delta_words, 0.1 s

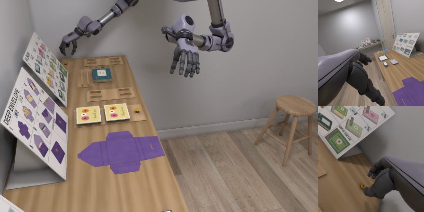R -556 673 1791, -19 98 2, -84 -16 -52, 33, tips 15 23 125, 23 70 126, 5 72 126, -11 40 66, -27 37 60. L 84 452 1036, -24 87 -42, -32 34 89, 96, tips 15 12 123, 26 -105 124, 5 -106 125, -16 -106 122, -40 -102 103. Base. Camera 752, 1 50 86, 100 -3 0

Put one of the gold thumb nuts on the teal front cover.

R left 15 down 10 away 9 ccw 5 tipright 5 close 10t500508498i500495499m500496499r500500498l500500498 L right 0 B500500500
